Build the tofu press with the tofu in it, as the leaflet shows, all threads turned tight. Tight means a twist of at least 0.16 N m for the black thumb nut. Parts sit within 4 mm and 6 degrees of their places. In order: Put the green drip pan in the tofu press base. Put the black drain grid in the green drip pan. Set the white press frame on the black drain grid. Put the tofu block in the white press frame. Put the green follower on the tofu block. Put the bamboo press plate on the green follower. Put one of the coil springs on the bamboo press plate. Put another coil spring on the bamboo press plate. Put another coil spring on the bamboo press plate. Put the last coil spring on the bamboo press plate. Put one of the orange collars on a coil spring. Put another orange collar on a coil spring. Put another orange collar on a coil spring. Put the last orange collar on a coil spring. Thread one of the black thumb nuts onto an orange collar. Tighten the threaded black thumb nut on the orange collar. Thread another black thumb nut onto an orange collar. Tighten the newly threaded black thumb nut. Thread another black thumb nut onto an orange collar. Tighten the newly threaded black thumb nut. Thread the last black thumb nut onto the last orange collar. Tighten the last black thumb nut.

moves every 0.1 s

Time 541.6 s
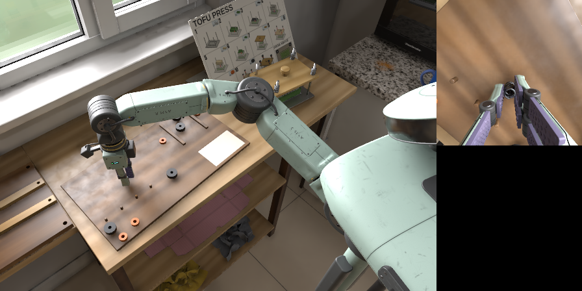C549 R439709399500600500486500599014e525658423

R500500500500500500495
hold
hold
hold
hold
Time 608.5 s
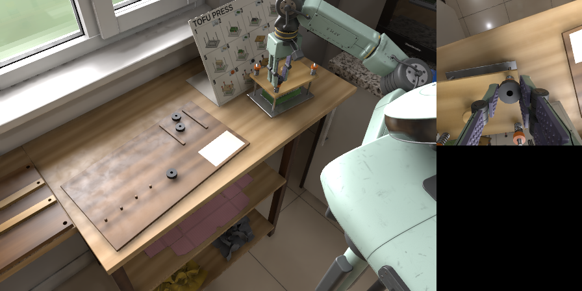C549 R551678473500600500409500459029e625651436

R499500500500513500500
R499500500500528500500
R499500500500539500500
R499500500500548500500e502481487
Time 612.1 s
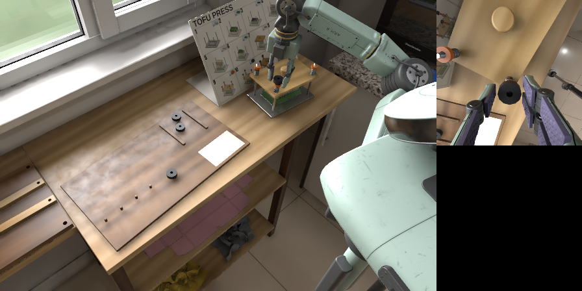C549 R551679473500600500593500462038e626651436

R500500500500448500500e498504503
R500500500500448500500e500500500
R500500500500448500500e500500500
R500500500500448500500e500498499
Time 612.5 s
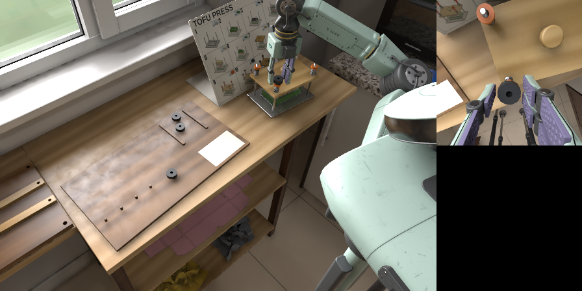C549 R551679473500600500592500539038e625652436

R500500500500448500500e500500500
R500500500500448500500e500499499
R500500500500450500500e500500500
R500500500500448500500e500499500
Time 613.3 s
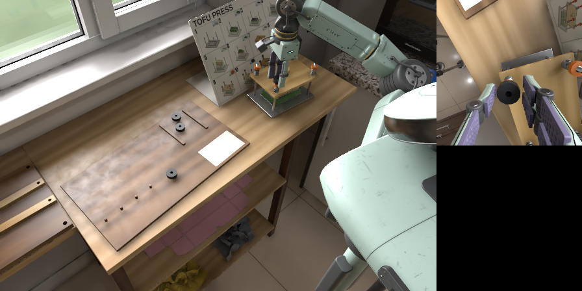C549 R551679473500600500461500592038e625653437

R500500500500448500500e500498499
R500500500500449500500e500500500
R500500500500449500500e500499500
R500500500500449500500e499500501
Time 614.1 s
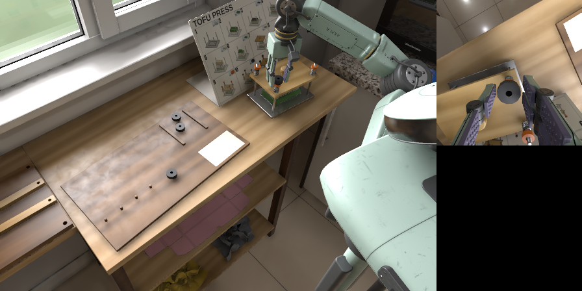C549 R551679473500600500405500470038e626652436

R500500500500482500500
R500500500500494500500
R500500500
R500500500500500500485
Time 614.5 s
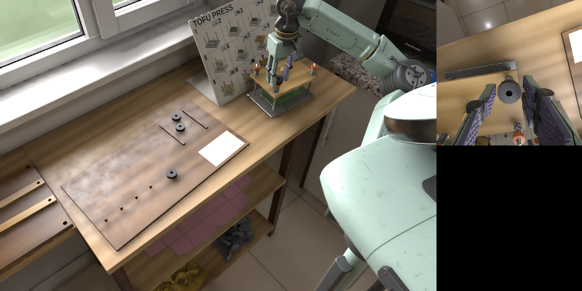C549 R551679473500600500409500460038e625653437

hold
hold
hold
hold
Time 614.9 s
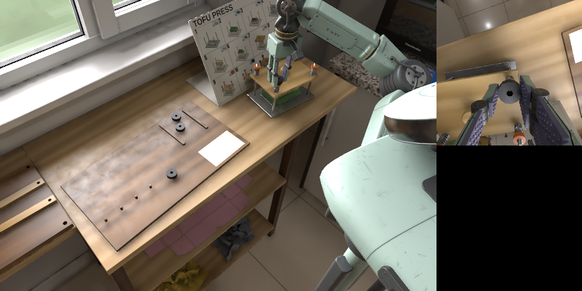C549 R551679473500600500409500460029e625653437

hold
R499500500500500500493
R499500500500500500504
hold
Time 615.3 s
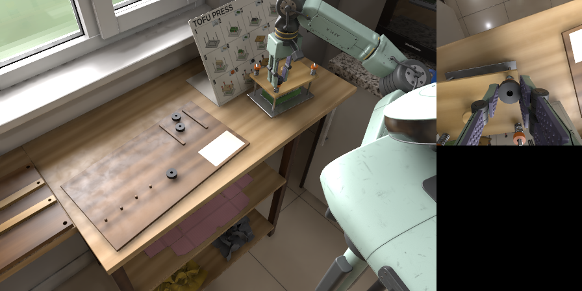C549 R551679473500600500408500460029e625653437

hold
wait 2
R499500500500513500500e501492496
R499500500500528500500
R499500500500540500500
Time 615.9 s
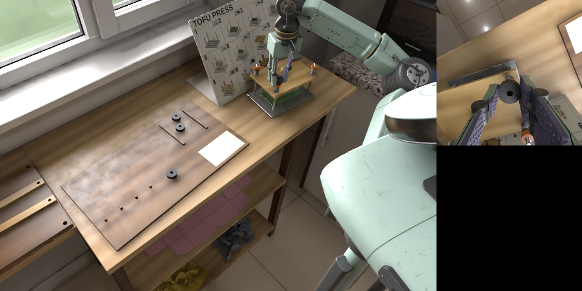C549 R551679473500600500404500473029e626650435

R499500500500548500500
R499500500500551500500
R499500500500553500500e500490494
R499500500500552500500
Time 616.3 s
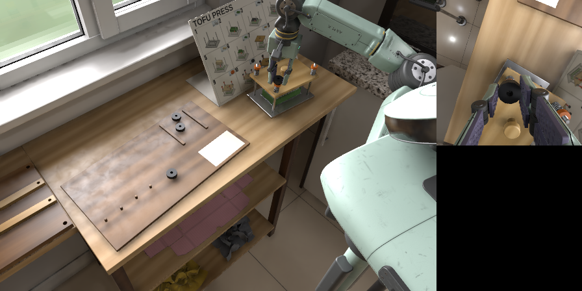C549 R551679473500600500410500543029e626644432

R499500500500551500500e499498499
R499500500500552500500e499502501
R499500501500549500500e499503502
R499500501500537500500
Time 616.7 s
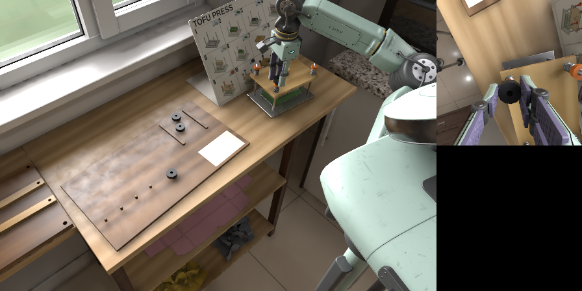C549 R551679473500600500465500594029e626644431

R499500501500525500500
R499500501500519500500e499501502
R499500501500517500500e499508506
R499500501500517500500
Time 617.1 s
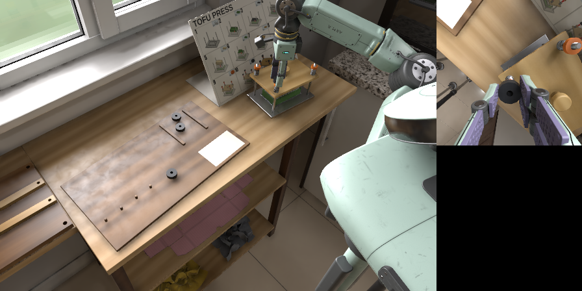C549 R551679473500600500503500600029e626644432

R499500501500520500500
R499500501500533500500e499498499
R499500501500545500500e500499500
R499500502500550500500e500502502
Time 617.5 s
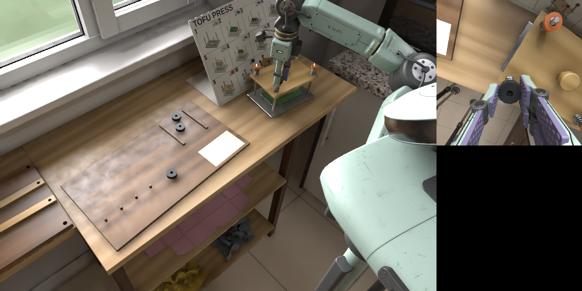C549 R551679473500600499550500586029e626644431

R499500502501553500500e500498499
R499500502501553500500e500500500
R500500502500552500500e500500500
R500500502500553500500e499501501
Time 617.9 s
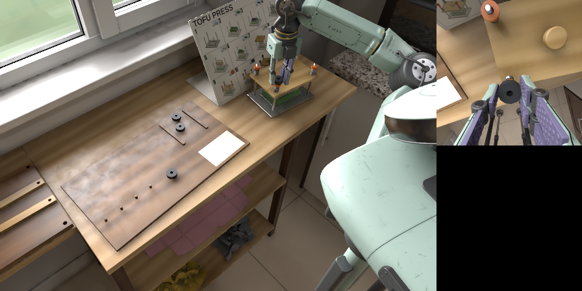C549 R551679473500600499597500525029e626644431

R500500501501553500500e500503502
R500500501501553499500e500500500
R500500501500553499500e499498499
R501500501500552500500e499498499
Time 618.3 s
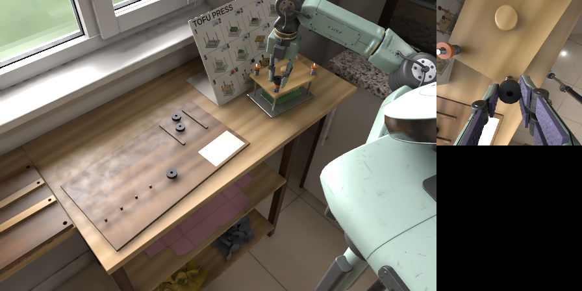C549 R550679473500600500590500457029e626644431

R501500501500550500500e500502501
R501500501500544499500e499500501
R501500500500534499510
R501500500500519500509
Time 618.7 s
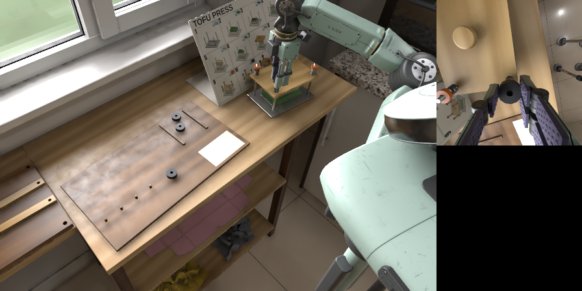C549 R550679473500600500537500407029e626643431

hold
hold
R499500500500497500500
R499500500500487500500
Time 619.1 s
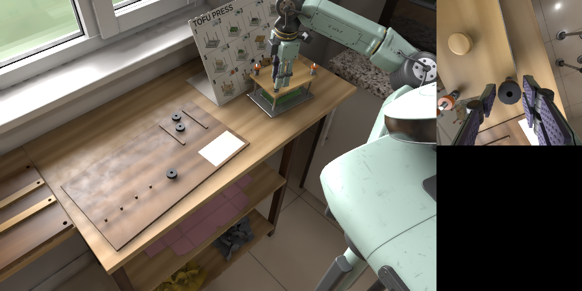C549 R551679473500600500533500406038e626643430

R500500500500474500500
R500500500500461500500
R500500500500453500500
R500501500500448500500
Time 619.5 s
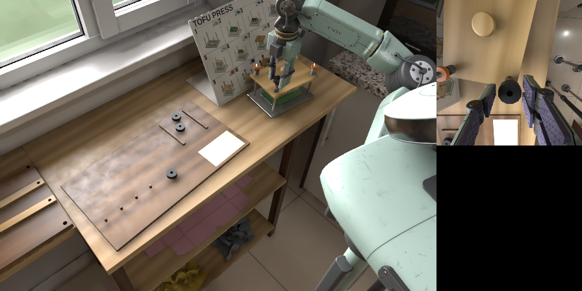C549 R550679473500600500571500429038e626648434

R500500500500448500500
R500500500500449500500e498508505
R500500500500448500500
R500500500500448500500e500499499
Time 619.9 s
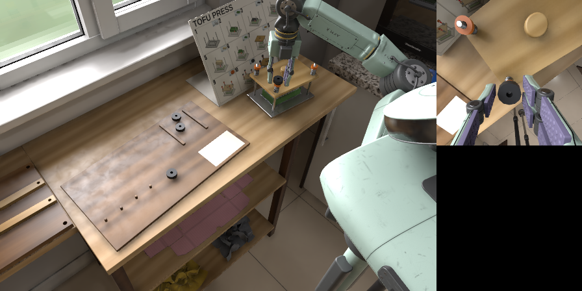C549 R551679473500600500600500500038e625653437

R500500500500447500500
R500500500501448500500e501497498
R500501500500448500500e500499500
R500500500500448500500e500497499
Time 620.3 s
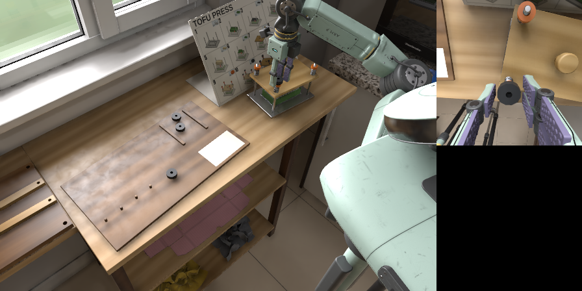C549 R551679473500600500563500578038e625653437

R500500500500448500500e500501500
R500499500500448500500e501498498
R500500500500449500500e500501501
R500500500500449500500e501498499
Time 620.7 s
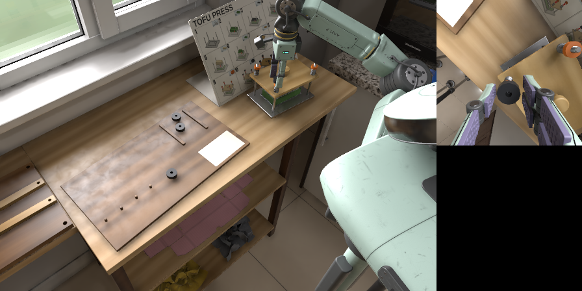C549 R551679473500600500489500599038e625652437

R500501500500448500500e500501500
R500500500500448500500e500498499
R500500500500449500500e500501501
R500499500500448500500e500498499
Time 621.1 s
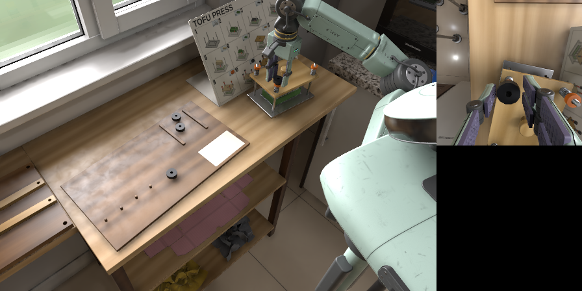C549 R551679473500600500422500562038e626652436

R500500500499449500500e499501501
R500500500500448500500e500498499
R500500500500449500500e499501501
R500500500500456500500e499504502
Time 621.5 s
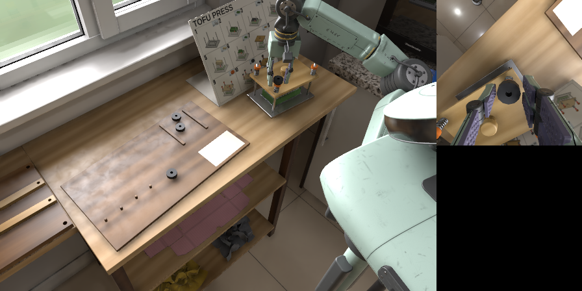C549 R551679473500600500400500490038e625652436

R500500501500466500500e500497498
R500500500500482500500
hold
hold
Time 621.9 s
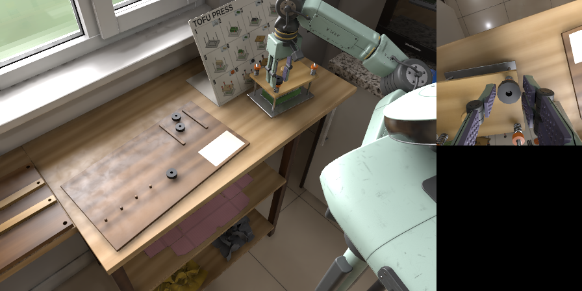C549 R551679473500600500409500459038e625652436

R500500500500500500485
R500500500
hold
hold
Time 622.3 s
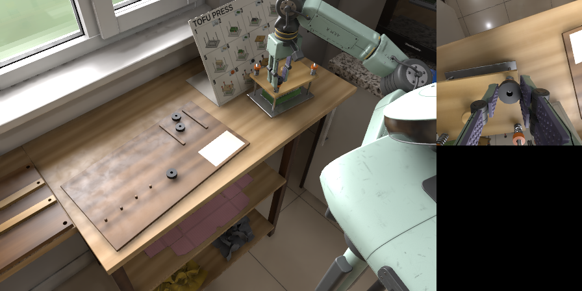C549 R551679473500600500409500459030e626652436

hold
hold
R499500500500500500493
R499500500500500500504
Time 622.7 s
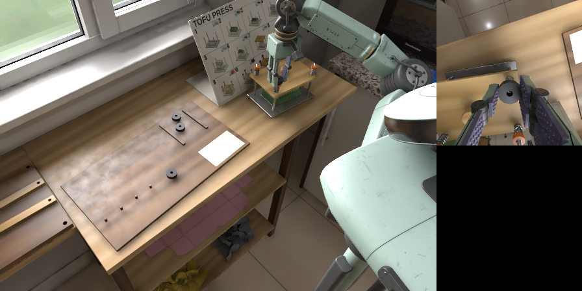C549 R551679473500600500409500459029e625652436

hold
hold
hold
hold
R499500500500513500500e501493496
